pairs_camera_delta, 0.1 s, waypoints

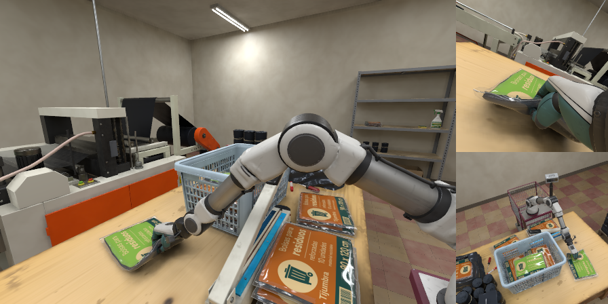R -242 343 707, -32 92 24, -72 -40 56, 0, tips 12 48 117, 16 61 125, 3 64 124, -12 73 121. Camera 514, -1 -97 -23

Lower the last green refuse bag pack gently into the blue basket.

position x=+2 y=+5 z=+0 rotation rx=-0.5 ry=+0.2 rz=-0.7 thumb thumb_x=+7 thumb_y=+19 thumb_z=-10 index index_x=+4 index_y=-24 index_z=-10 middle middle_x=+1 middle_y=-10 middle_z=-4 ring ring_x=+0 ring_y=-6 ring_z=-1
